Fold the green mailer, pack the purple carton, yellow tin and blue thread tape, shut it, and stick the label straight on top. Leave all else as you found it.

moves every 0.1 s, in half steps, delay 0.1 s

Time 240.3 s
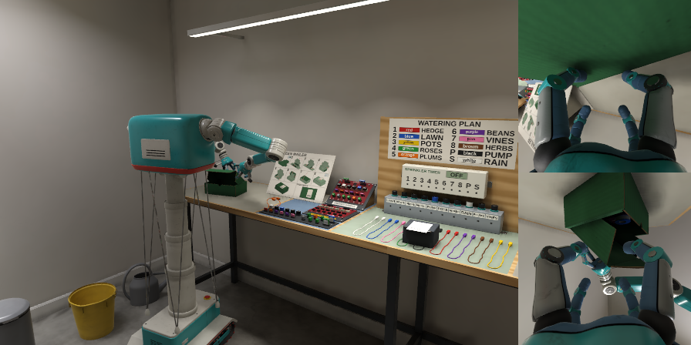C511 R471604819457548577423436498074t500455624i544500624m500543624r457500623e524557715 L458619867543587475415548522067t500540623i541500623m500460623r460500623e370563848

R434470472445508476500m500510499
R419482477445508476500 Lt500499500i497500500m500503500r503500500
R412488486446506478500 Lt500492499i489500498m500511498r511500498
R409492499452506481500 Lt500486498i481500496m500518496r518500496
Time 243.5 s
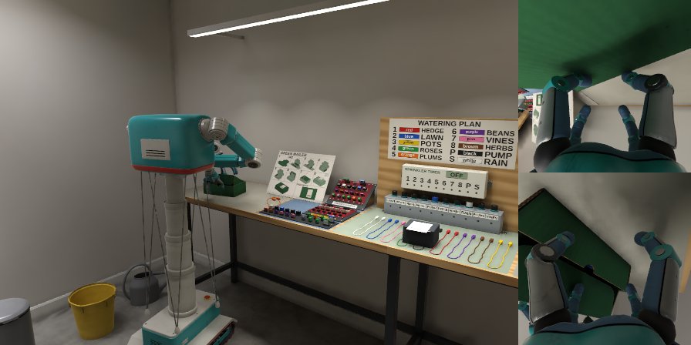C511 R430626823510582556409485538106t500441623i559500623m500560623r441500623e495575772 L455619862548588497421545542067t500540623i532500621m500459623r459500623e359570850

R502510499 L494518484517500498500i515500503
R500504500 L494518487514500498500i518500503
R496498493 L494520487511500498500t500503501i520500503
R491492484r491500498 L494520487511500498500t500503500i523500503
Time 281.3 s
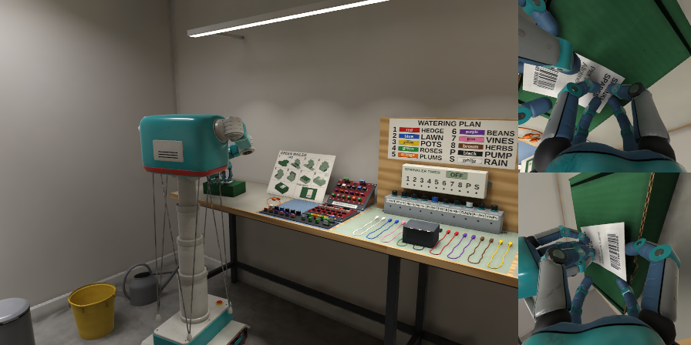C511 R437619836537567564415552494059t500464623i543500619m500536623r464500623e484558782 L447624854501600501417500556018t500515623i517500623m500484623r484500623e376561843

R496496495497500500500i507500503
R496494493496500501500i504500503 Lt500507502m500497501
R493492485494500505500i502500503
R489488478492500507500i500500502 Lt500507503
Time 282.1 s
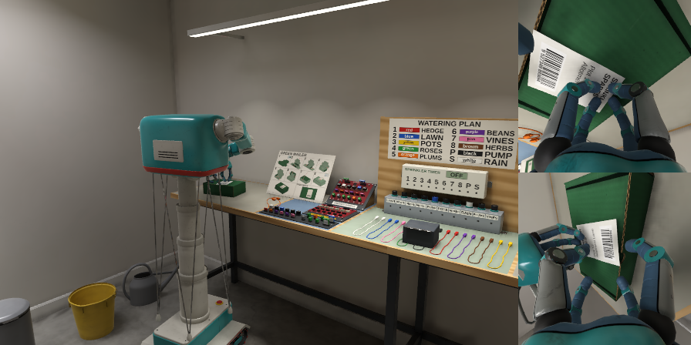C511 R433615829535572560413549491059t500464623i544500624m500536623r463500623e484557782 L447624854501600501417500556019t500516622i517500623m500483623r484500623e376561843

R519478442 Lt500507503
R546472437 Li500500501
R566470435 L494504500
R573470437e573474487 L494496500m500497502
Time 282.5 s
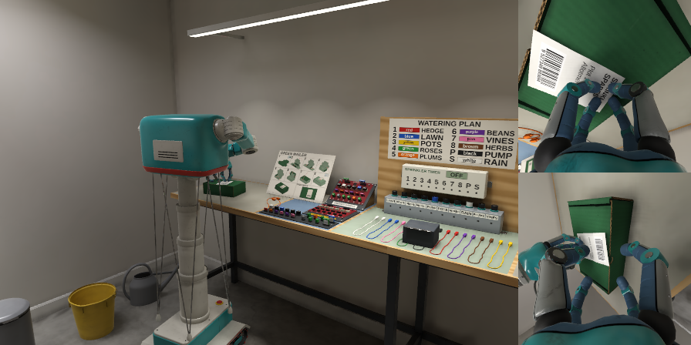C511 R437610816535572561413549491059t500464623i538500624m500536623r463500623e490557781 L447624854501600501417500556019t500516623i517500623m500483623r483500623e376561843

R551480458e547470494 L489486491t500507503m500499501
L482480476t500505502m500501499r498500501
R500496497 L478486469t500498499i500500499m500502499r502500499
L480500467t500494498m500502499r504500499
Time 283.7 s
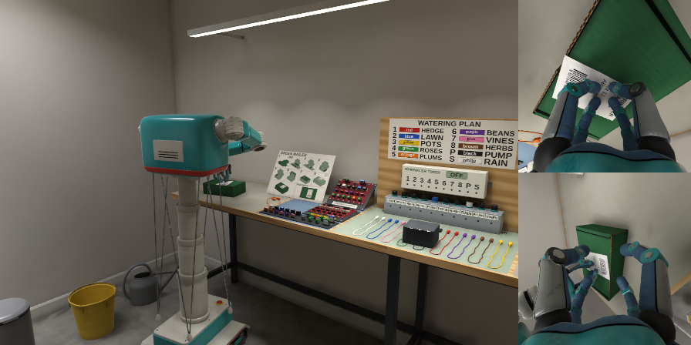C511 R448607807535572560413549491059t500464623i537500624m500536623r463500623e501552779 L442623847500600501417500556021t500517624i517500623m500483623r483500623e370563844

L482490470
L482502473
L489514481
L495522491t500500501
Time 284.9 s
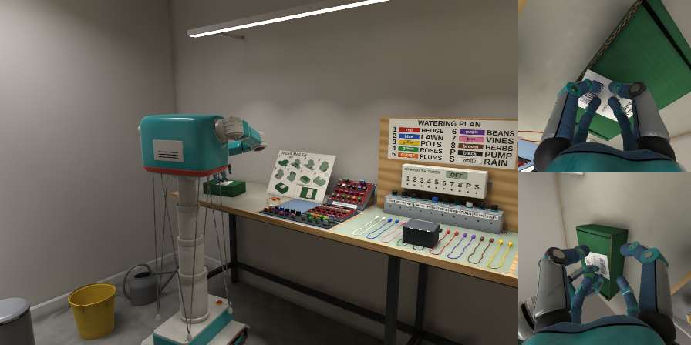C511 R448606807535572560413549491059t500464623i537500624m500536623r463500623e501552779 L439621840500600500417500556021t500517624i517500623m500483623r483500623e367564845

L507494502500498500500t500502500i502500500m500498500r498500500
L512492505500496500500t500511500i510500500m500490500r489500500
L515492505500494500500t500512500i512500500m500488500r487500500
L514494507500492500500m500490500r490500500
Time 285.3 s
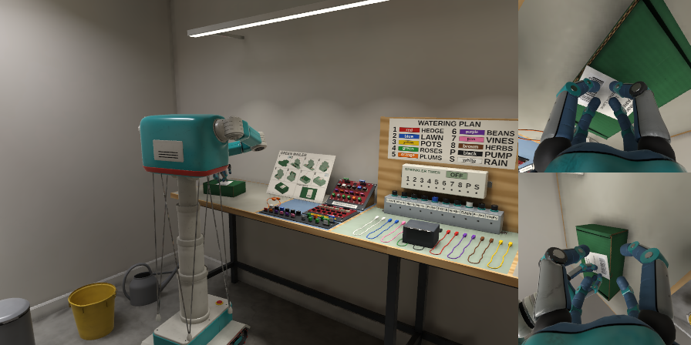C511 R448606807535572560413549491059t500464623i537500624m500536623r463500623e501552779 L440621841500600500416500555027t500520624i520500623m500480623r480500623e368564845

L514496507500490500500
L512500508500490500500
L510500505500494500500
L507502502500496500500
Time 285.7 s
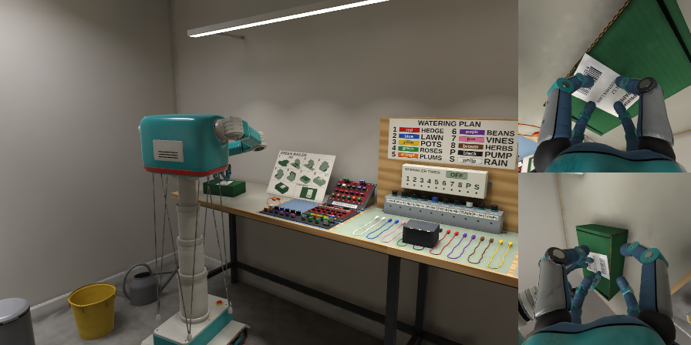C511 R448606807535572560413549491059t500464623i537500624m500536623r463500623e501552779 L443621843500600500413500549045t500529624i529500623m500471623r471500623e371563844

L504506502
L500510500
L500514497
L500516497
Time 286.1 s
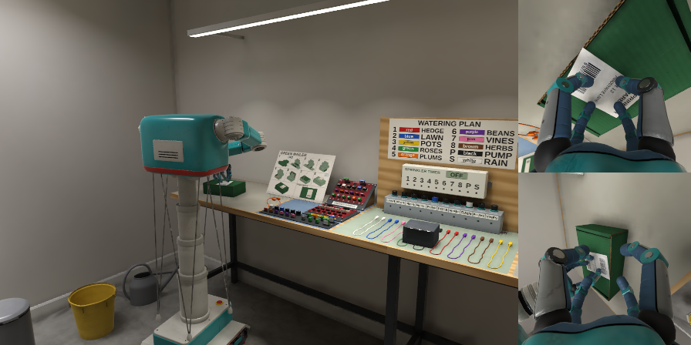C511 R448606807535572560413549491059t500464623i537500624m500536623r463500623e501552779 L444622843500600500412500547045t500529624i529500623m500471623r471500623e372564843

L499508498500508500500
L499506498500516500500
L499506498500520500500t500501500
L499506498500522500500r499500501
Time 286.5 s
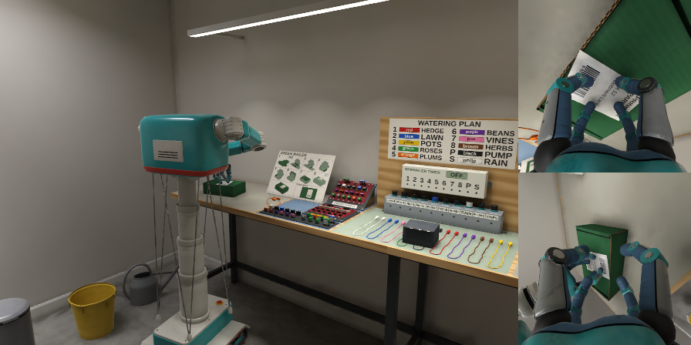C511 R448606807535572561413549492059t500464623i537500624m500536623r463500623e501552779 L444624843500600501415500552045t500529623i529500623m500471623r471500622e372564843

L500504500499522498500
L499504498499518498500
L499506498498512501500i501500500
Lt500502500r498500501
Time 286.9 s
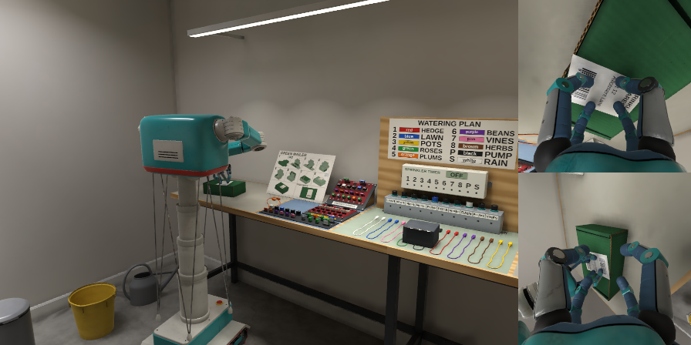C511 R448606807535572560413549492059t500464623i537500624m500536623r463500623e501552779 L444624843500600501423500564045t500529623i529500623m500471623r472500623e372563844

hold
Lr497500502
R499502498 L499502498t500506501i506500500m500494500r491500502
R494526500500498500500 L499492498t500516500i516500500m500485500r480500501
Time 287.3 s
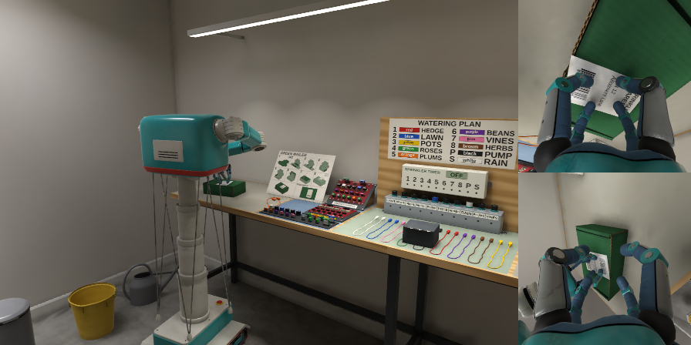C511 R448606807535572560413549491059t500464623i537500624m500536623r463500623e501552779 L444624843500600501424499566046t500530623i530500623m500471623r472500622e373563844

R487550500500496500500 L499480498t500527499i523500500m500479500r468500500
R484558500500494500500 L499480498500504500500t500521499i520500500m500480500r469500498
R483558499500494500500 L499490498500508500500t500510500r487500499
R485558497500494500500 L499496498500510500500t500501501i505500500r499500500
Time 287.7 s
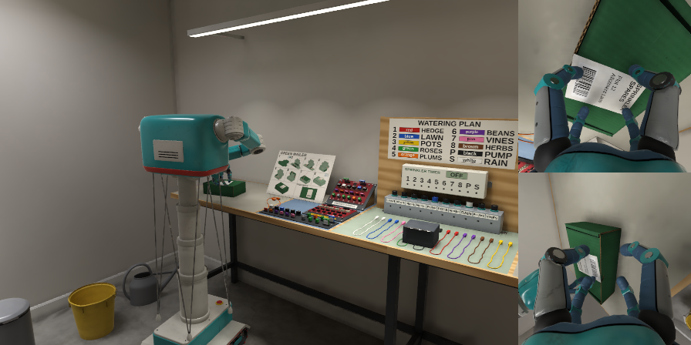C511 R445616808533572561414549489059t500464623i537500624m500536623r463500623e498557778 L444622843500600500425500566088t500554623i550500623m500452624r445500623e372562844

R486558499 L499496498500510500500r505500501
R492548507500496500500 L499496498500508500500t500499500r504500500
R500538513 L499496498500508500500
R509528519 L499498498500510500500
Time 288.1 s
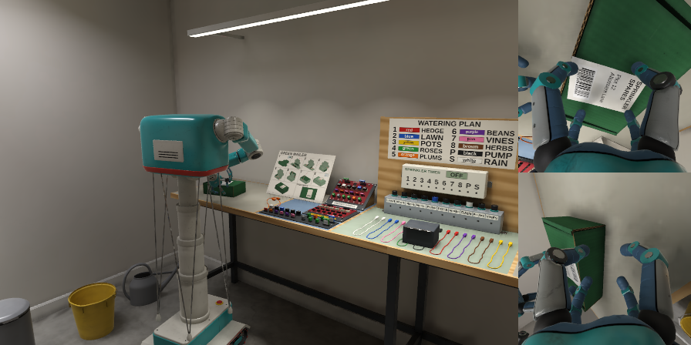C511 R443628808531572562414550486059t500464623i537500624m500536623r463500623e494563776 L444621843500600500430500572096t500555623i555500623m500446623r444500623e372561844

R511518519 L500498500500510500500
R508508512 L500496500502508499500
L500496497502508499500
L500496497500510500500
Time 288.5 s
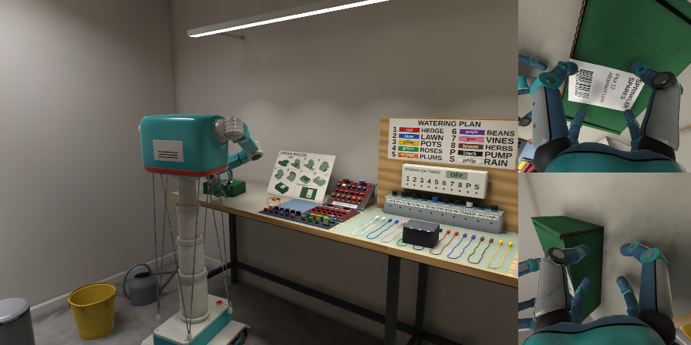C511 R444633812531572563414550486059t500464623i537500624m500536623r463500623e495565776 L444621843500600500435500576096t500555623i555500623m500446623r446500623e372561845

L499496498500510500500
L499498498500510500500
L499498498500508500500
L502496499500508500500
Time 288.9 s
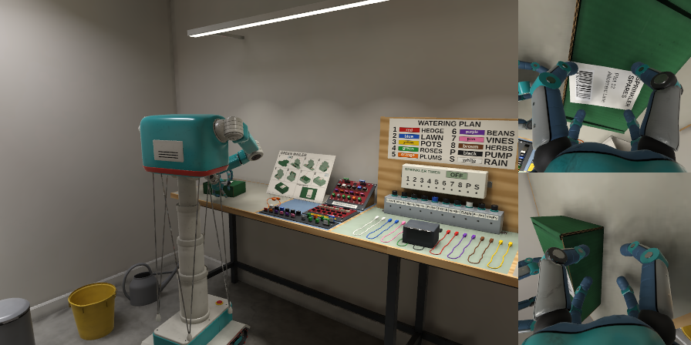C511 R444633812531572563414550486059t500464623i537500624m500536623r463500623e495565776 L444621843500600500441500581096t500555623i555500623m500446623r446500623e372560845

L502496499500508500500
L499496498500506500500
R500498500
hold
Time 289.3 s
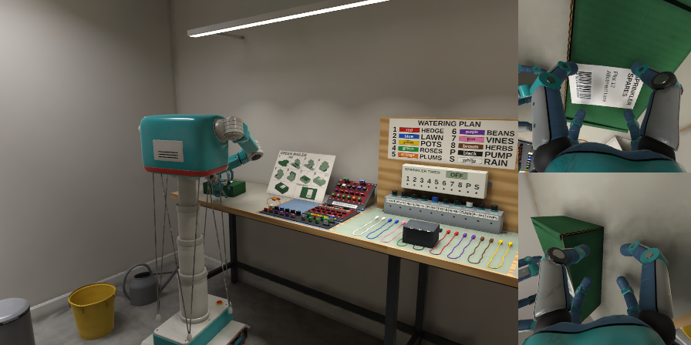C511 R444633812531572563414550486059t500464623i537500624m500536623r463500623e495565776 L445621843500600500446500584096t500555623i555500623m500446623r446500623e373560845

hold
R501498502 L504502499
R504498507 L507508499
R504496507 L504516499
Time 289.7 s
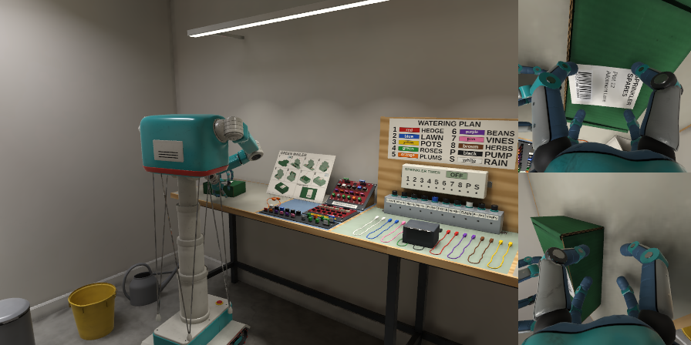C511 R445633813531572563414550486059t500464623i537500624m500536623r463500623e495564776 L445621843500600500446500584096t500555623i555500623m500446623r446500623e373560845

R503496503 L500520500
L499512498500508500500
L499508498500516500500
L499508498500518500500i499500500
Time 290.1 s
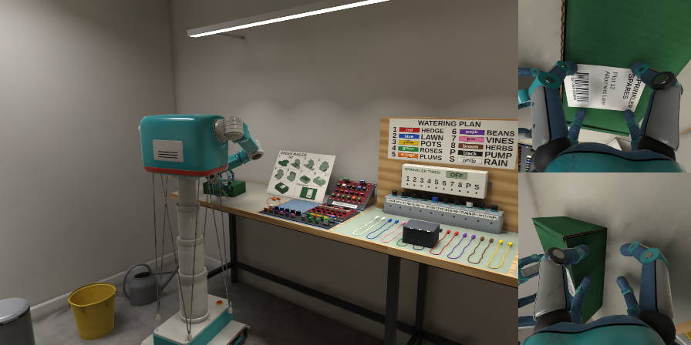C511 R445633814531572563414550486059t500464623i537500624m500536623r463500623e495564776 L446624843500600500448500585096t500555623i555500623m500446623r446500623e374561844

L497508500500518500500
L497508500500520500500r500500501
R500498500 L499508498500520500500
L499508498499512498500
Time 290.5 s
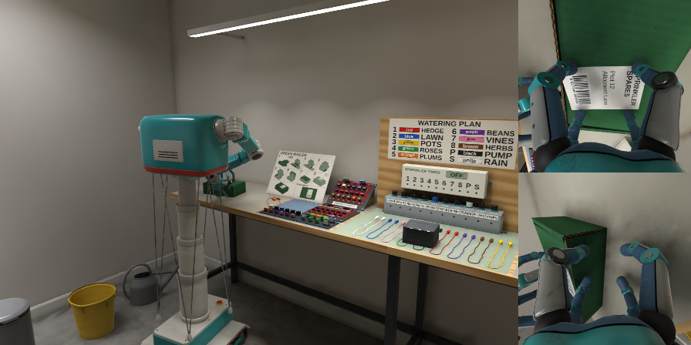C511 R445633814531572563414550486059t500464623i537500624m500536623r463500623e495564776 L446624843500600501459499591096t500555623i555500623m500445623r445500623e374560844

hold
hold
R492496488t500509500i491500500m500492500r508500500 L499488498t500491500i491500500m500508500r509500500
R486492475t500512500i487500500m500488500r512500500 L497472497t500487500i487500500m500512500r512500500
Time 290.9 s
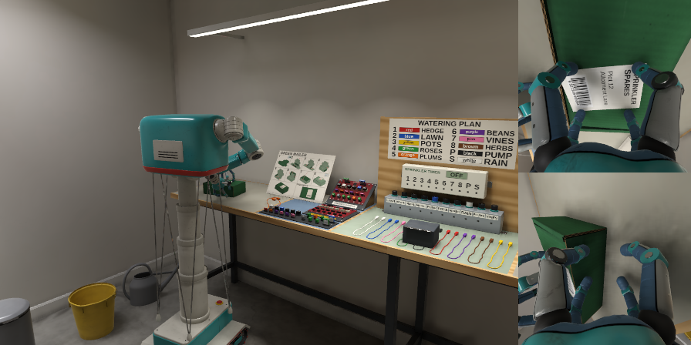C511 R445633814531572563414550486059t500464623i537500624m500536623r463500623e496564776 L446624844501600501463499593096t500555623i555500623m500445623r445500623e374560845

R489494481t500512500i487500499m500488500r512500500 L494472502497502497500i488500500m500512500r511500500
R495496491t500502499i496500498m500497499r503500499 L490484506496504493500t500494500i488500500m500512500r512500500
R499498498500500500500t500507498i490500497m500490497r509500497 L487492509495504491500t500497500i488500500m500512500r512500500
R500498500t500501500i499500500m500499500r501500500 L488496510495502491500t500494500i488500500m500512500r512500500
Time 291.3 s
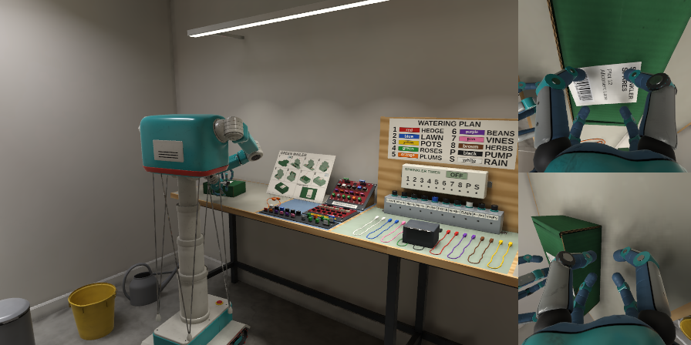C511 R443633810531572563414550486037t500476623i525500623m500526623r474500623e494565775 L445620844503600499465502594071t500543623i541500623m500458623r458500623e371559846

Rt500506498i493500498m500492498r508500498 L489496509494502490500t500489500i488500500m500512500r512500500
R499496498t500509496i487500495m500487495r513500495 L488494508495502491500t500488500i488500500m500513500r513500500
R494492505502504499500t500499501i501500501m500500501r499500501e491494508 L487494509495502491500t500488500i488500500m500513500r513500500
R486486512502508499500t500502500i497500499m500497499r503500499 L487496509497504490500t500489500i495500500m500506500r506500500
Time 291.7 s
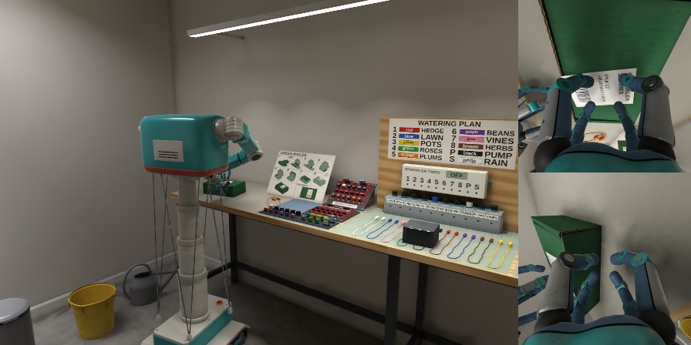C511 R443633810531572563414549486022t500482621i517500620m500517620r482500620e495565775 L442619846510599495467508594046t500532623i527500623m500472624r472500624e365559848

R485484516502510499500t500495503i507500504m500507504r494500504 L487496509497502490500t500489500i495500499m500506499r506500499
R485484516502508499500m500505502 L487494509495502491500t500495498i490500496m500510496r510500496
R486484515503508500500i504500502r496500502 L489494509495502491500t500486493i475500487m500526487r526500487
R483484514503510500500 L489496509495502491500t500498499i498500499m500503499r503500499
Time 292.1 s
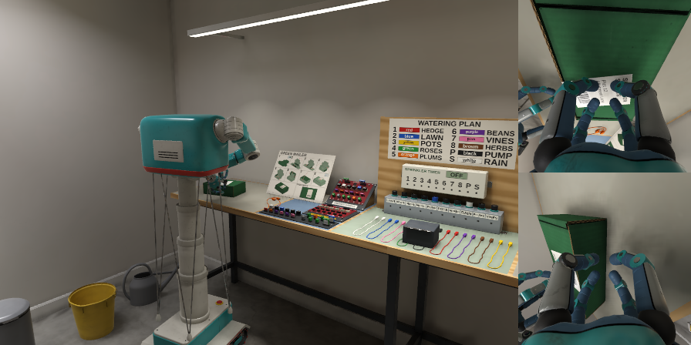C511 R441630814535571561414550491027t500480623i520500623m500520623r480500623e490564777 L439619849517598491470514594024t500520623i518500622m500482622r482500622e359560848

R483484514502510499500 L487496509495502491500t500491497i492500496m500509495r509500495
R483484514502508499500 L487496509497502490500t500505504i510500506m500490505r489500505
R486484515503508497500 L487496509497502490500t500501501i500500501m500500501r500500501
R486484515503510497500 L488496508495504491500t500505503i508500504m500491504r491500504
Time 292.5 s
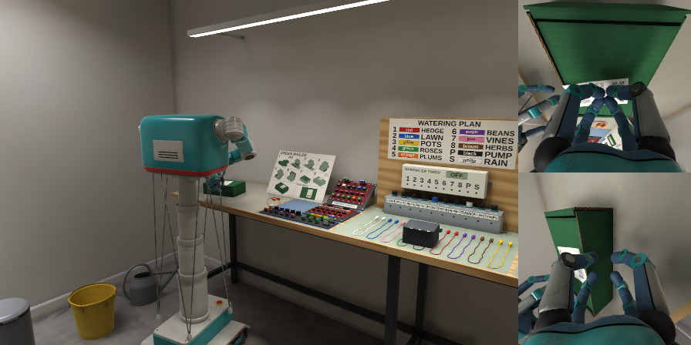C511 R438627817540570559414551498030t500478623i521500623m500522623r479500623e485564778 L437619851524596488472519594008t500512620i509500619m500491619r491500619e353561849

R485484516502510499500 L489494509495504491500
R485486516503508500500 L488496510495502491500r494500502
R486484515503508500500 L488496508495502491500t500501501i503500501
R488484513502508499500 L488494508495502491500r499500501
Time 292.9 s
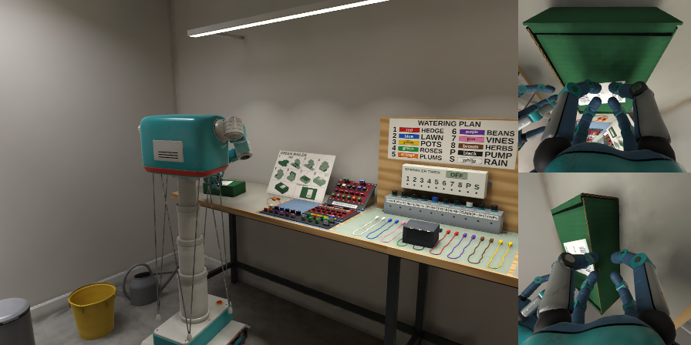C511 R435624821545569557414551505030t500478623i521500623m500522623r478500623e480564779 L435618853530594483476524594020t500517623i516500622m500483623r483500622e348562848

R493488514502506499500 L489494509497502490500
R502494514 L488498510497502490500
R506496513 L491504505
R506498510 L497512500
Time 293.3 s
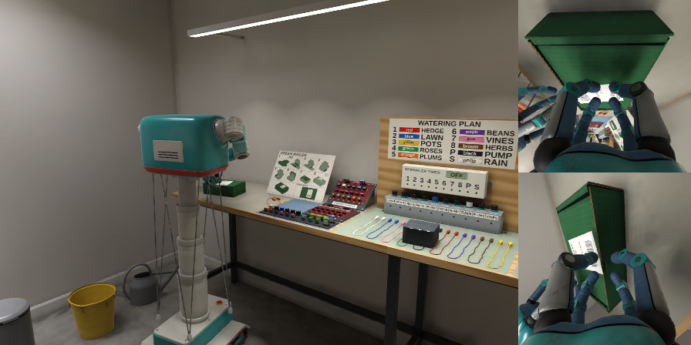C511 R433622824548568556415552509030t500478623i521500623m500522623r478500623e477564780 L432618855536591480480529593022t500518623i518500623m500483623r482500623e343563848

L500514497
L500512497
L500514500
L500516500
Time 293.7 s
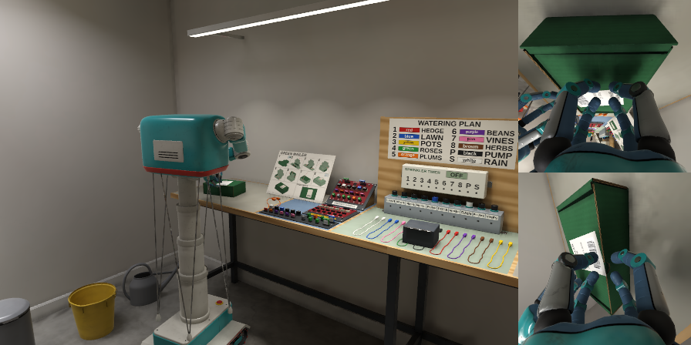C511 R434622825547568556415552509030t500478623i521500623m500522623r478500623e477563780 L432621855537591479480530593022t500518623i518500623m500483623r482500623e343565847

L499510498
hold
L499504496
Lt500502501
R500496500 Lt500503501
